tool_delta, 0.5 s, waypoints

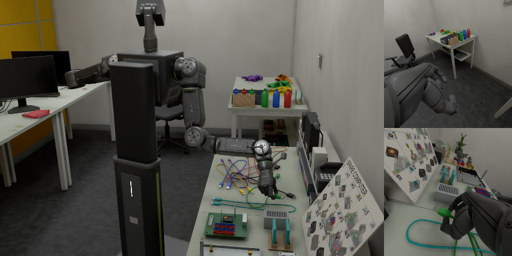R 314 756 1393, 37 91 -17, -42 0 -91, 3, tips 15 30 90, 15 53 92, 5 38 52, -8 35 47, -18 35 43. L -278 550 2330, 46 87 -21, -41 0 -91, 20, tips 14 -17 91, 14 -62 91, 5 -36 62, -8 -34 55, -18 -33 50. Base. Camera 812, -1 31 95, 100 2 0

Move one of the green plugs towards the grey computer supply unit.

R478514549496500508497t504524481i506474479m500500500r500500500l500500500 L500500500t500500500i500500500m500500500r500500500l501500499 B500500500
